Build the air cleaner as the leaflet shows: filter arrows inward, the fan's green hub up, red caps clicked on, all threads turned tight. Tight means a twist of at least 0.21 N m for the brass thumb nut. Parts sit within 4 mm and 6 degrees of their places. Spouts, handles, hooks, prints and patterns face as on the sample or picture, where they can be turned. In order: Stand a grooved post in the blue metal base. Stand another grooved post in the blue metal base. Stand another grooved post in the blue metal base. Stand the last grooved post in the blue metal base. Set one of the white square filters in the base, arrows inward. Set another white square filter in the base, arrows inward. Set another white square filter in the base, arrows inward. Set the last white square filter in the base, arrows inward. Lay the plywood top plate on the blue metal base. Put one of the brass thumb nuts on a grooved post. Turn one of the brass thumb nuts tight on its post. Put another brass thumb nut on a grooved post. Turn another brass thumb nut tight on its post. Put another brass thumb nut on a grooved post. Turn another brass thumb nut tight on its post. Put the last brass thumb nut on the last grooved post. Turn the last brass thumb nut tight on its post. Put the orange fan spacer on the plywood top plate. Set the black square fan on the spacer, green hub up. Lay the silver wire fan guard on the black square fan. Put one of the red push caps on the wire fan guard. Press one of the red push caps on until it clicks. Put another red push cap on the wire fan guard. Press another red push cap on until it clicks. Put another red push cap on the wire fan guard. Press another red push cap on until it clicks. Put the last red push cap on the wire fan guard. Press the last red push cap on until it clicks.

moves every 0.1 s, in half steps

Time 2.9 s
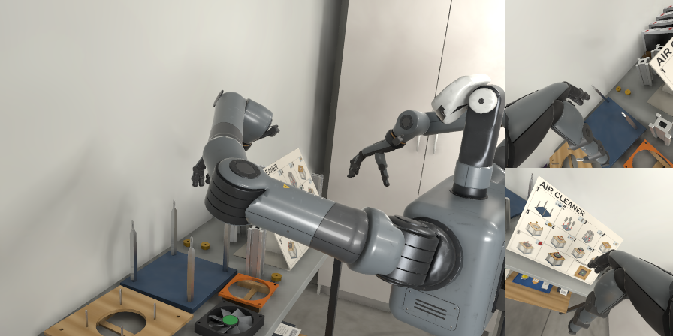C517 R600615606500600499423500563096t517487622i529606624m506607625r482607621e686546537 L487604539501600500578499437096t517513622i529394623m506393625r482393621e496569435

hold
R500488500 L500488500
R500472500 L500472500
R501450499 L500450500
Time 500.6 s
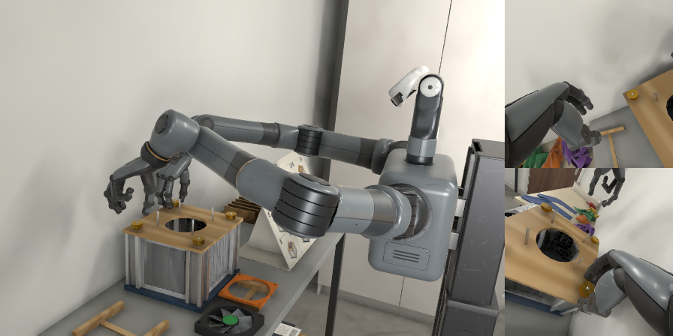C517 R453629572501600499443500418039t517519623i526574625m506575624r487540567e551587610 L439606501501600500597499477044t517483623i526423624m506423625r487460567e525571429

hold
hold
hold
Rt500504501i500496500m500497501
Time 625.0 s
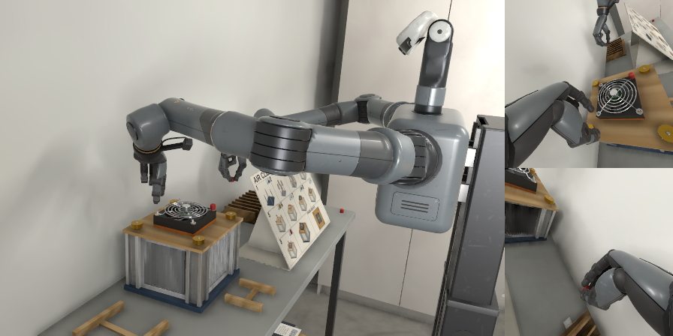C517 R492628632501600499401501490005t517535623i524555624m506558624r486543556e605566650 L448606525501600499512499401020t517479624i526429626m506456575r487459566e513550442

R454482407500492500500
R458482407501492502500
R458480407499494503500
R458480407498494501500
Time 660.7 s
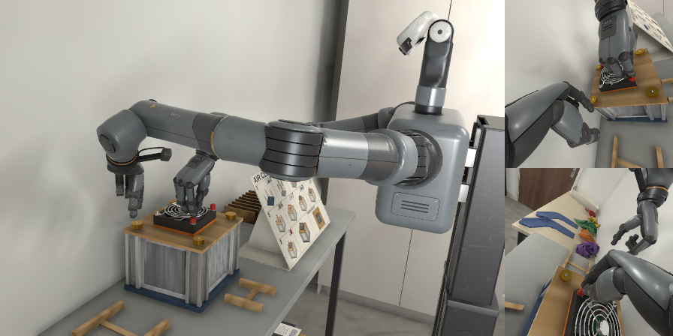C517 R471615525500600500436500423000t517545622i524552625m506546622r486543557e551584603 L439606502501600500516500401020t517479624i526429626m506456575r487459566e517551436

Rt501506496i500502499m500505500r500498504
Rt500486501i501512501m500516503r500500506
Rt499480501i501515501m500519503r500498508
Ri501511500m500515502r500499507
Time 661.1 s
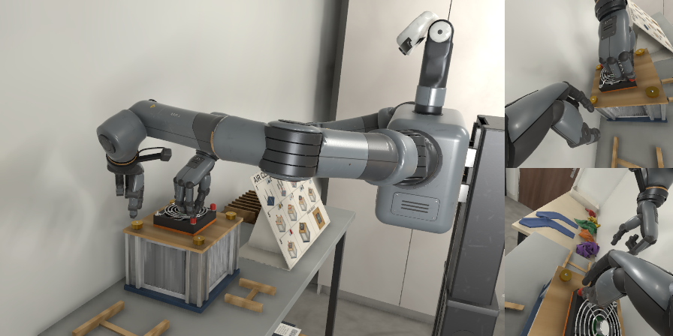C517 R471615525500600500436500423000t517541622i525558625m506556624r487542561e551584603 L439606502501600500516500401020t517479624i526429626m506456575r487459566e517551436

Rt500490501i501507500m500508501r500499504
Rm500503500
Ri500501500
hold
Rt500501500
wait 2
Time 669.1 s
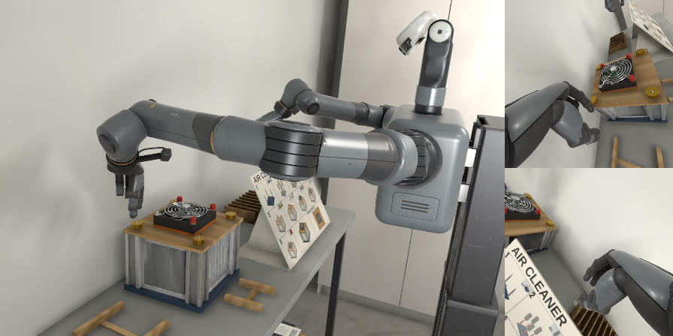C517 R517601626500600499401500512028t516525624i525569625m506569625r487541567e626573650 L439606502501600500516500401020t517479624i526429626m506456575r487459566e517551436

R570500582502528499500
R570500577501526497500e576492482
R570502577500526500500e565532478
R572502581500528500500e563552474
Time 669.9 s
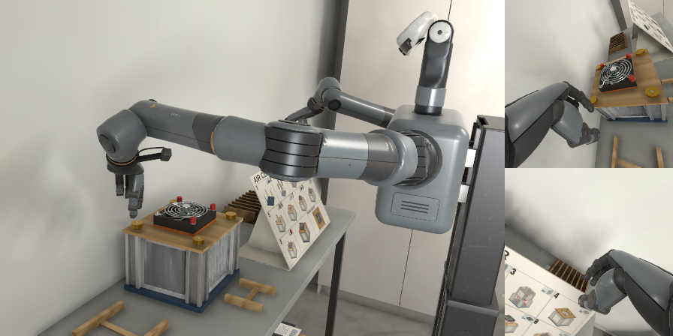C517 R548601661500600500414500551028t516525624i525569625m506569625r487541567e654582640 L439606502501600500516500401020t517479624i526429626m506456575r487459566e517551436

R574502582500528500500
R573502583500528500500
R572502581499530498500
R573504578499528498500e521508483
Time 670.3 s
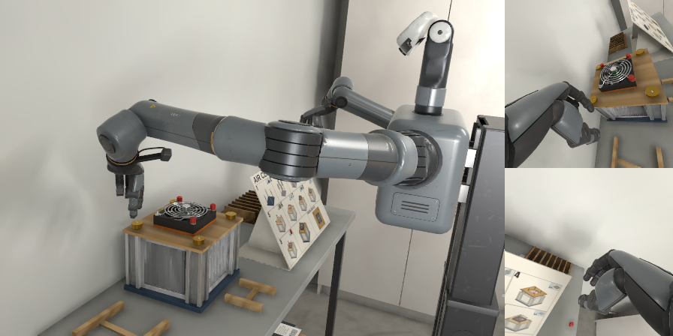C517 R563601679499600499427500569028t516525624i525569625m506569625r487541567e660588635 L439606502501600500516500401020t517479624i526429626m506456575r487459566e517551436

R573514578501528497500e521508483
R568530574502526499500e516510483
R552558559502520499500
R538582542500514500500
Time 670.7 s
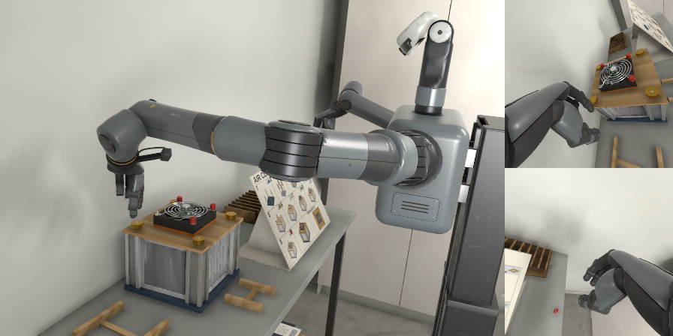C517 R577607695500600500441500581028t516525624i525569625m506569625r487541567e665590630 L439606502501600500516500401020t517479624i526429626m506456575r487459566e517551436

R519600522500508500500
R506606508
R500608500
R499608498
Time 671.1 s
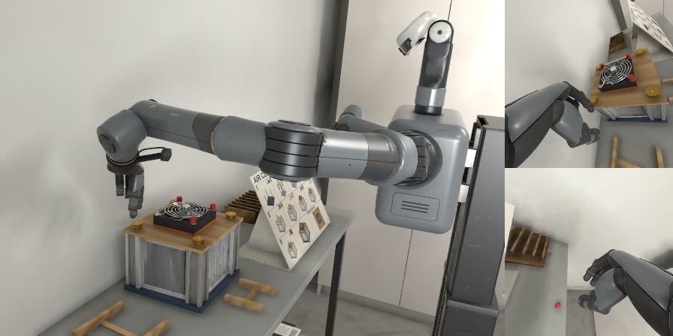C517 R580630698500600499444500583028t516525624i525569625m506569625r487541567e666597625 L439606502501600500516500401020t517479624i526429626m506456575r487459566e517551436

R499606498e499528483
R500606500e495528485
R502602499e490530485
R499590498
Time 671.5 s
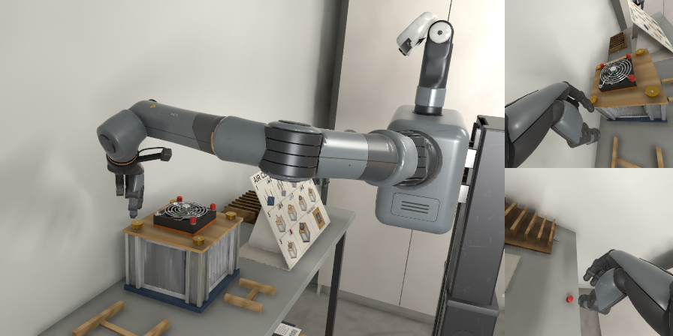C517 R580653698500600499444500583028t516525624i525569625m506569625r487541567e665604622 L439606502501600500516500401020t517479624i526429626m506456575r487459566e517551436

R499568498
R502546499
R502522499
R500506500
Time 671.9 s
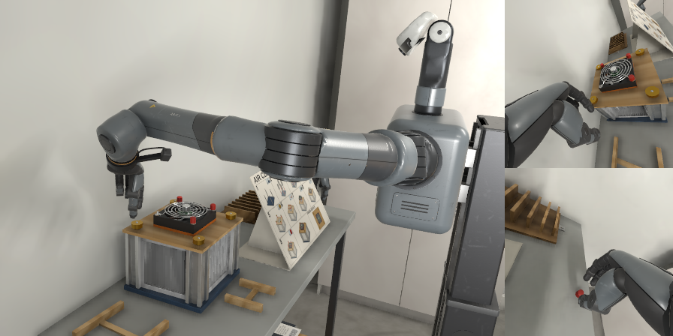C517 R580664697499600500444500583028t516525624i525569625m506569625r487541567e663608620 L439606502501600500516500401020t517479624i526429626m506456575r487459566e517551436

R500500500
hold
R500502500
R500514500
R500530500
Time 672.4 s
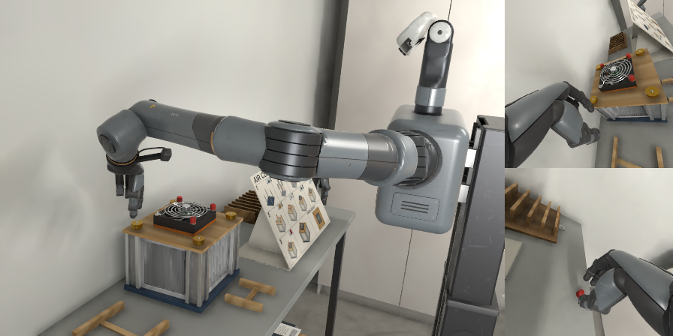C517 R580665698499600500444500583028t516525624i525569625m506569625r487541567e663608620 L439606502501600500516500401020t517479624i526429626m506456575r487459566e517551436

R500534500
R500530500
R500516500
hold
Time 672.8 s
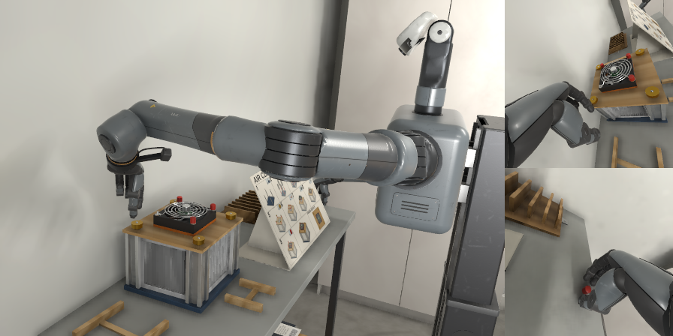C517 R580671698499600500444500583028t516525624i525569625m506569625r487541567e661611619 L439606502501600500516500401020t517479624i526429626m506456575r487459566e517551436

R500500500
hold
Rt500504500i500497500m500497500
Rt500506500i500495500m500494500
hold
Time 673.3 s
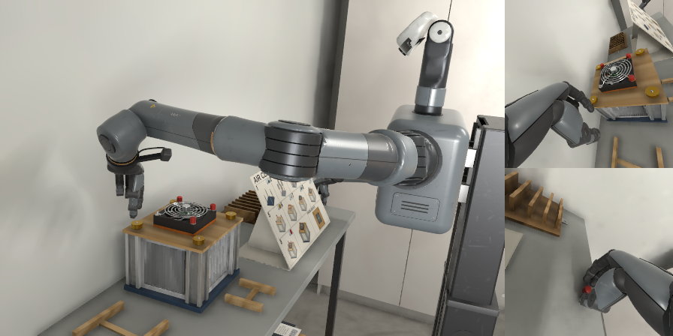C517 R580671698499600500444500583020t516529624i525565625m506565625r487541567e661611619 L439606502501600500516500401020t517479624i526429626m506456575r487459566e517551436

Rt500505500i499495500m500494500
Rt500505500i499495500m500494500
Rt500505500i499495500m500494500
Rt500505500i499494500m500494500
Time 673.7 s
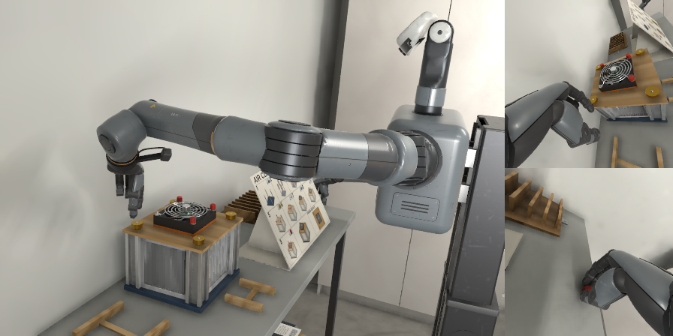C517 R580671698499600500444500583010t517533624i525560625m506559625r487541567e661611619 L439606502501600500516500401020t517479624i526429626m506456575r487459566e517551436

Rt500500499i499494500m500499500
Ri499494500m500500499
Rt500503499m500497498
Rt501511498i500497499m500493498r500500499
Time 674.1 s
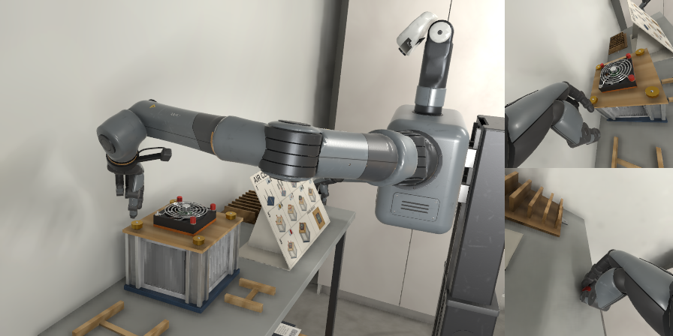C517 R580671698499600500444500583008t516532624i524555625m506558625r487541567e661611619 L439606502501600500516500401020t517479624i526429626m506456575r487459566e517551436

Rt502517496i500495497m500491497r500500497
Rt502518495
Rt502516495i500494497r500500497
Rm500491496r500500497
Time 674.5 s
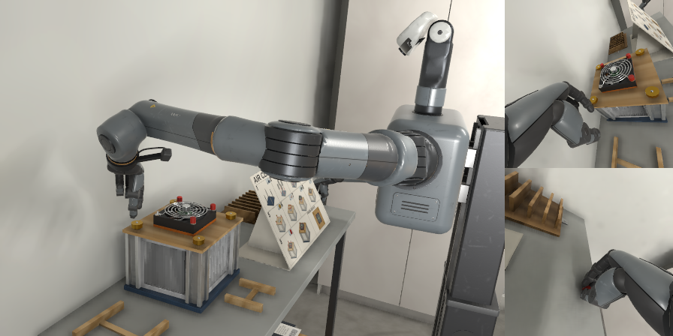C517 R580671698499600500444500583005t517535624i524555624m506558626r487541563e661611619 L439606502501600500516500401020t517479624i526429626m506456575r487459566e517551436

Rr500500497
Rr500500497
R500496500
R500480500r500500497
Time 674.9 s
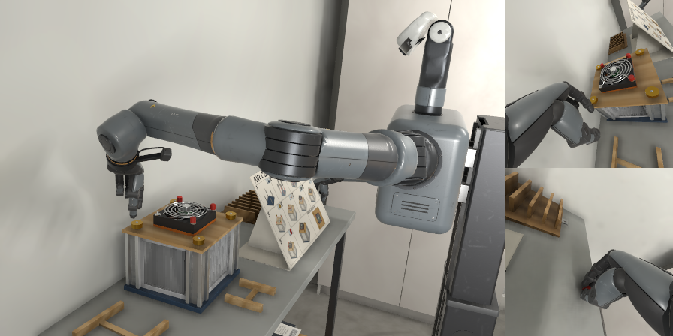C517 R580671698499600500444500583005t517535624i524555624m506558625r487541560e661611619 L439606502501600500516500401020t517479624i526429626m506456575r487459566e517551436

R500456500
R500430500
R502410499t501515495r500501498
R500398500
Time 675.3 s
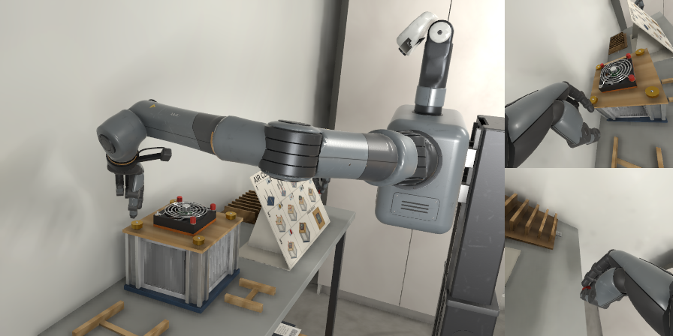C517 R580654698499600500444500583005t517535624i524555624m506558625r487541557e664606621 L439606502501600500516500401020t517479624i526429626m506456575r487459566e517551436

R500394500
R500392500t501517494i499493497m500490495r500502499
R500394500t502519493i499492497m500489495e508460521
R500394500t502520492m500488494
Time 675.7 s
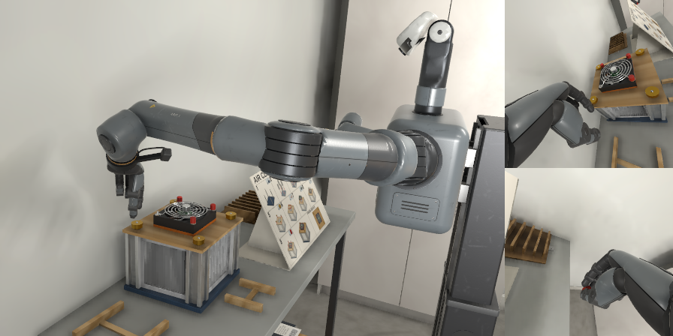C517 R580634698499600500444500583005t517535624i524555624m506558625r486543556e667598624 L439606502501600500516500401020t517479624i526429626m506456575r487459566e517551436

R499392498t501517494i499493498m500489495
R496394495t501514495i500495498m500491495
R488396488i500494497m500490495
R472410469499498498500i500494498
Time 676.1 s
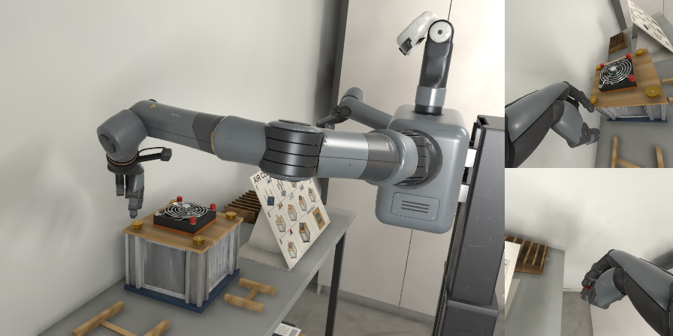C517 R579611696499600500444500583005t517535623i524555624m506558625r486543556e665591629 L439606502501600500516500401020t517479624i526429626m506456575r487459566e517551436

R457428447499496498500m500491496
R443456432500494500500e485476520
R434480423500492500500t501516495m500490496e483480519
R432496417500492500500t501518494i499492497m500489495e481480520
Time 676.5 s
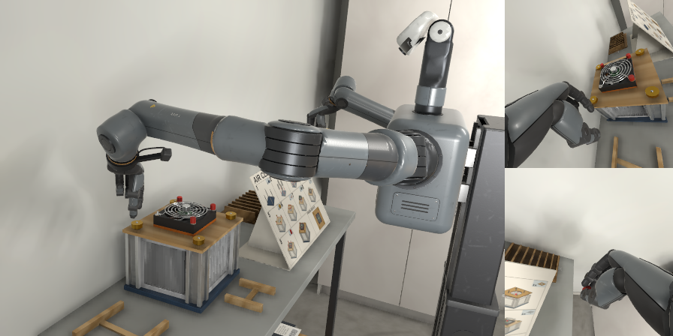C517 R566600680500600500440500580005t517535623i524555625m506558625r486543556e661587634 L439606502501600500516500401020t517479624i526429626m506456575r487459566e517551436

R432500417500492500500t501520493m500488495e477478522
R432500417498492501500m500487494e470474525
R432500417498490501500t502519493e466466527
R432500417500490500500e461456530
